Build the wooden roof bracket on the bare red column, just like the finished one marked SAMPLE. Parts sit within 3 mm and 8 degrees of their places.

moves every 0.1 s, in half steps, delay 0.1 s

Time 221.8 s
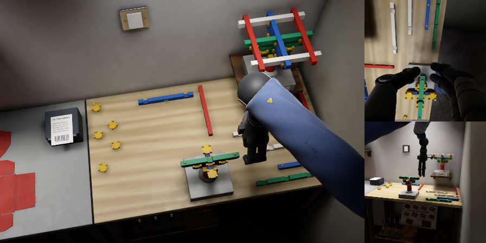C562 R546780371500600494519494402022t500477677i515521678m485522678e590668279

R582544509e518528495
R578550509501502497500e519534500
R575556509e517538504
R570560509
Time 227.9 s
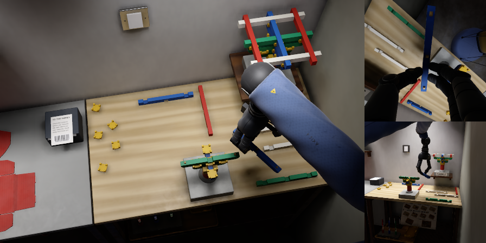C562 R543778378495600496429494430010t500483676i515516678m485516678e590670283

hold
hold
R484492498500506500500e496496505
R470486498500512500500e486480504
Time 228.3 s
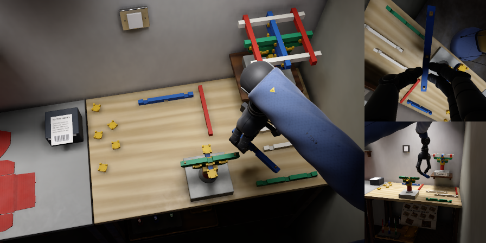C562 R542778378495600495428493431010t500483676i515516678m485516678e589670283

R457482497500516500500e477468505
R446480494500522500500e481476508
R431484493500530500500e487490516
R421492492500534500500
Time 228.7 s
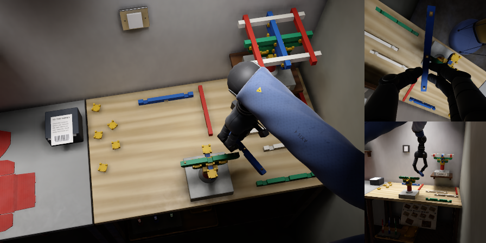C562 R532774377494600496419493442010t500483676i515516678m485516678e585664284

R424506492500536500500
R431516493500536500500
R446520494499538503500
R463518498501536502500e502518513
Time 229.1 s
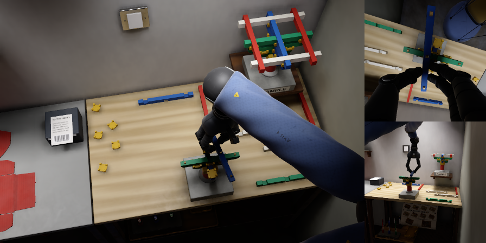C562 R517777376494600497406494466010t500483676i515516678m485516678e583665290

R476514496501526502500
R483506496501516502500
hold
hold
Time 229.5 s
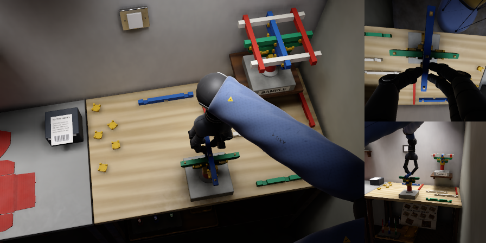C562 R513780376493600499402493483010t500483676i515516678m485516678e583667292

hold
hold
Ri500491496
hold
hold
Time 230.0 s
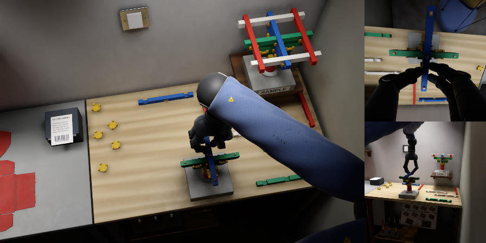C562 R513780376493600499402493483010t500483676i515516678m485516678e583668292

R497500499497498499500
R496504501496496498500
R497508502496494498500
R496508501
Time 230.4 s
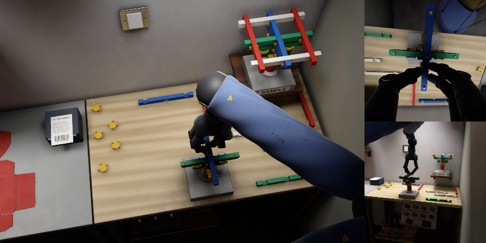C562 R513780376493600497402493482010t500483676i515516677m485516678e582668293

R496508498
R498508497
R499508498
R497506499
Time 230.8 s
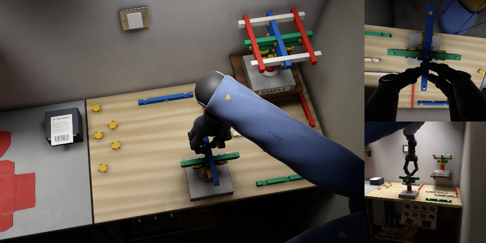C562 R513783376494600496402493480010t500483676i515516677m485516678e582669295

R497506499
R497506499
R496506498
R496506498
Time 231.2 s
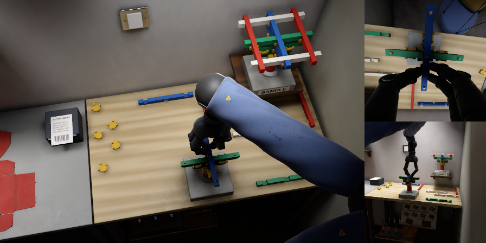C562 R513785376494600496402493480010t500483676i515516677m485516678e582670296

R497506499
hold
hold
hold
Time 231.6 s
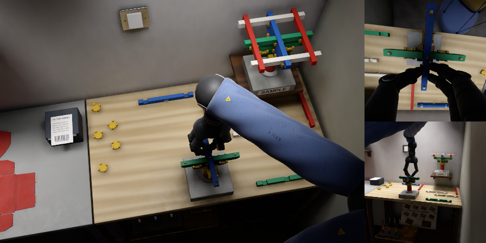C562 R513786376494600496402493480010t500483676i515516677m485516678e582671296

hold
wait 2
R498494497
R498488497
R497480499
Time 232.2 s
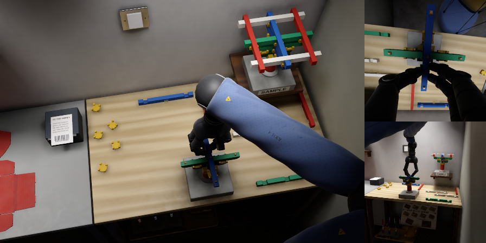C562 R513786376494600496402493480010t500483676i515516677m485516678e582670296

R497472499e497486492
R497468499
R496470498
R496482498
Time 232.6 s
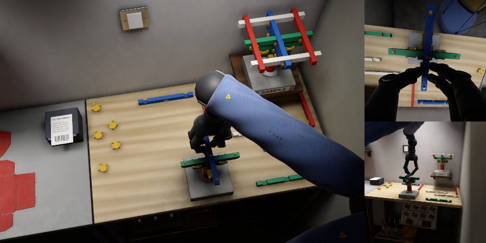C562 R513781376494600496402493480010t500483676i515516677m485516678e581667294

R499492498
hold
hold
hold
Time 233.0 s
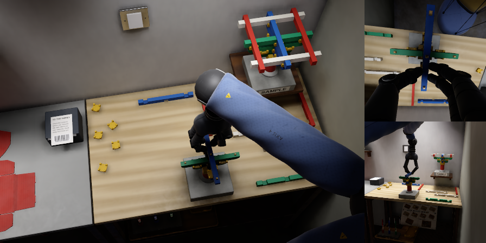C562 R513779376494600496402493480010t500483676i515516677m485516678e581667294

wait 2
R497500499
R496504498503502501500
R496506498506502501500
R498508497506502501500
R499508498
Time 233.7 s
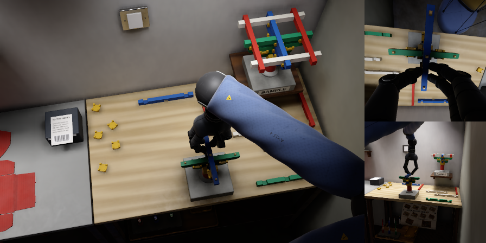C562 R513780376493600497402493481010t500483676i515516677m485516678e582668293

R497510499
R497508499
R497508499
R497506499
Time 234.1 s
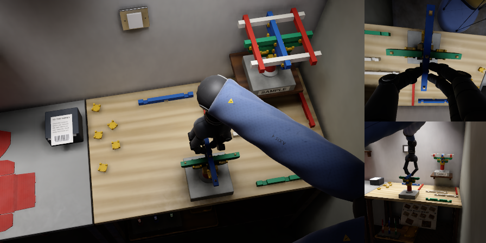C562 R513783376493600499402493481010t500483676i515516677m485516678e584670293

R498506497
R498506497
R497506499
R497506499
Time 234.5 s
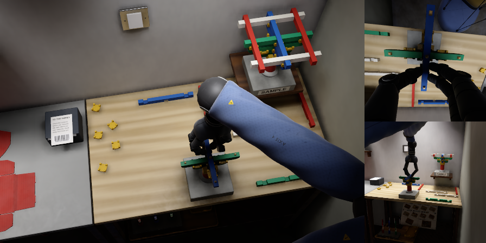C562 R513785376493600499402493481010t500483676i515516677m485516678e584671293

R497506499
hold
hold
Rt500510496i500493498m500492498
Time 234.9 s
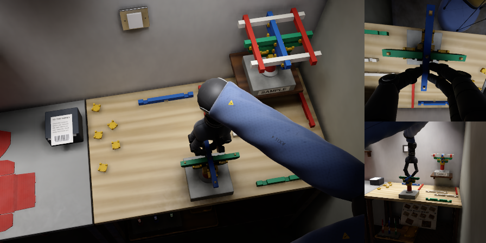C562 R513787376493600499402493481010t500483676i515516677m485516678e584672294

Rt500505498i500497499m500497499
Rt500499500i500501500m500501500
Rt500498500i500501500m500502500
Rt500497500i500503500m500503500
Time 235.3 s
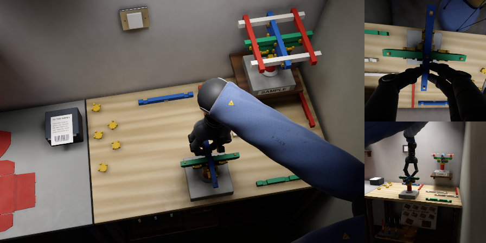C562 R513787376493600499402493481012t500483676i515517678m485516678e584672294

Rt500496500i500504500m500504500
Rt500490500i500510500m500510500
Ri500507500
Ri500506500
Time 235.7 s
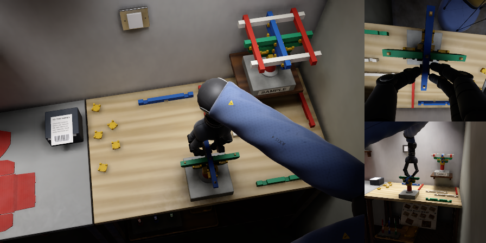C562 R513787376493600499402493481021t500478676i515522678m485521678e584672294

hold
hold
R496486498
R496472498e497484492
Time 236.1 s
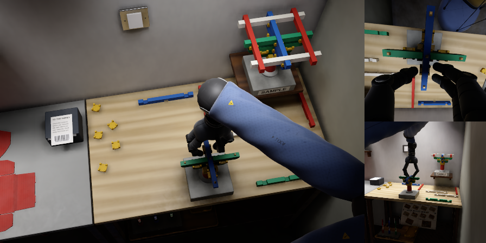C562 R513787376493600499402493481034t500471676i515527678m485528678e584672294

R479458504502502499500
R457452514502506499500
R430468521499508498500
R409488526497508499500e450490559
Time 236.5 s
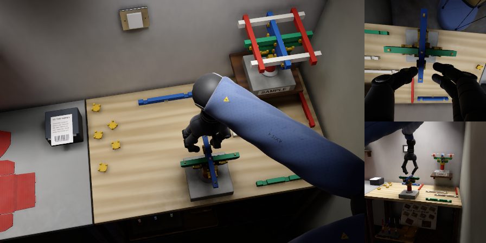C562 R509779377493600500402493483034t500471676i515527678m485528678e581667295

R402510526500506500500e447500565
R403526523500506500500e450510566
R408538519500508500500e452520569
R409546521501508502500e450528570
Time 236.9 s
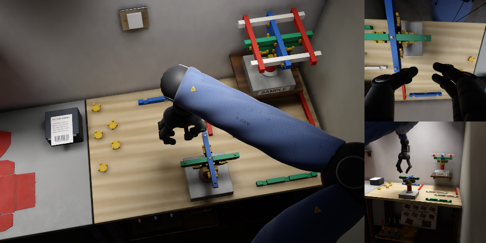C562 R489781383494600499401494489034t500471676i515527678m485528678e569665309

R412550526503506501500e449532569
R415552527501506502500e448536567
R416554528501508502500
R418554527500508500500
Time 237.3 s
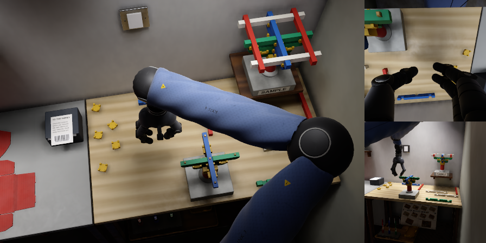C562 R471792389494600499400494494034t500471676i515527678m485528678e557671325

R420554528502508499500
R419556529503506501500e437542560
R419554529503506501500e436542556
R419550529501508502500e434542553
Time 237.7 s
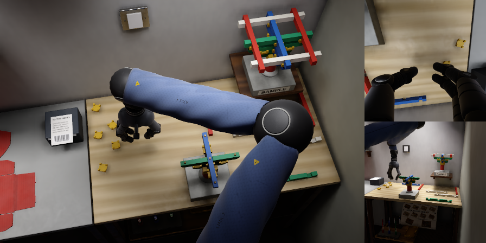C562 R453804395495600499400495500034t500471676i515527678m485528678e542679339

R424546523501508502500
R434538519502508499500
R447528511502506499500
R458518506503506501500
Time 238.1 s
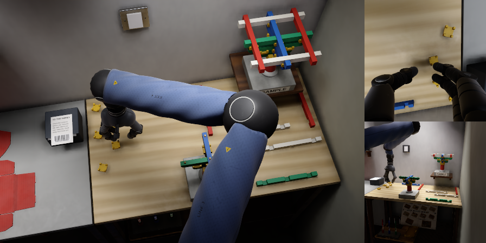C562 R438815401495600500400495505034t500471676i515527678m485528678e528687349

R472510504501508502500
R482504502500508500500
R491502501
hold
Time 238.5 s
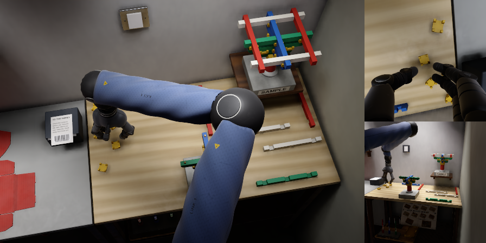C562 R431818402495600500401495511034t500471676i515527678m485528678e523691352

hold
hold
hold
hold
R499498498
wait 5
R498510497
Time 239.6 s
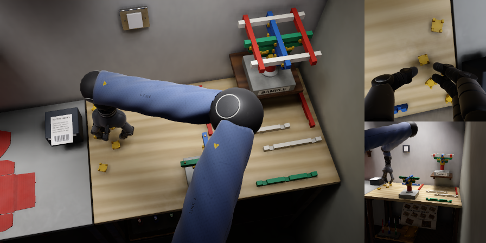C562 R431818403495600500401495511034t500471676i515527678m485528678e523691353

R498522497
R498532497e497520507
R497532499e495520508
R497522499e497518507
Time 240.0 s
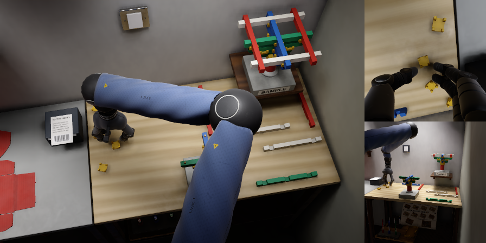C562 R431823402495600500401495511034t500471676i515527678m485528678e523693353

R497512499
hold
hold
hold
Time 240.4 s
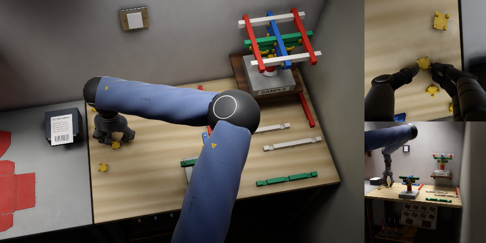C562 R431826402495600500401495511034t500471676i515527678m485528678e522696354

Rt500505500i500496500m500494499
hold
Rm500494500
Rt500505500i500496500m500496500
Rt500504500i500496500m500496500
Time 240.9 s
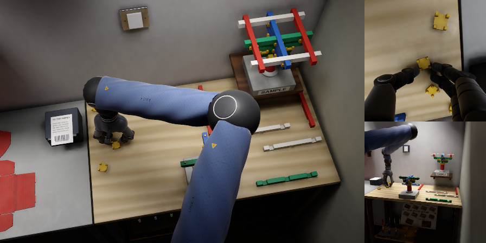C562 R431826402495600500401495511025t500475676i515524678m485523678e522696354

Rt500505500m500495500
Rt500499500i500501500
Rm500496500
Rm500495500
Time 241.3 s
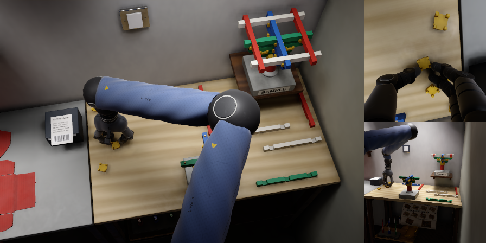C562 R431826402495600500401495511020t500478677i515523678m485518678e522696354

Rm500495500
Rm500495500
Rm500495500
Rm500495500
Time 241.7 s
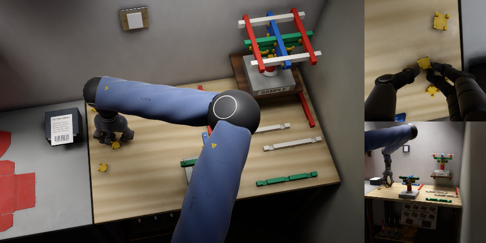C562 R431826402495600500401495511020t500476677i515524678m485513678e522696354

Rm500495500
Rt500504499i500498499m500499499
Rt500504500i500497500m500498500
Rt500505500i500495500
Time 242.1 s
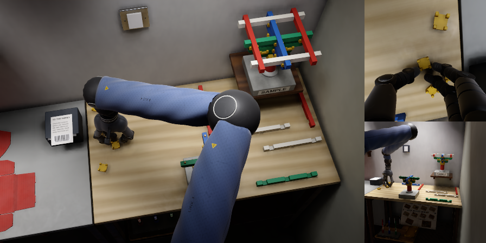C562 R431826402495600500401495511017t500477677i515524678m485508678e522696354

Rt500501500i500499500m500499500
Rt500503498i500496498m500497498
hold
Rt500505498i500494498m500496499
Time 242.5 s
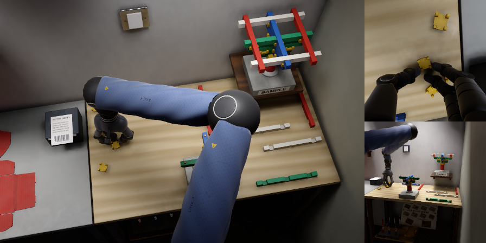C562 R431826402495600500401495511014t500478677i515524678m485506677e522696354

hold
hold
R499480498
R503464498i500494499
